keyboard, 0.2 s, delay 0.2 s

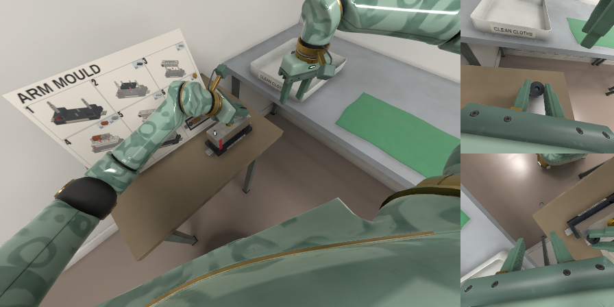R 184 331 394, 0 100 0, -93 0 -36, 47. L 39 383 397, 68 59 45, 55 0 -84, 25. Base. Camera 481, 0 86 51, 100 0 0

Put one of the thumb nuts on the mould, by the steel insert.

L> z12
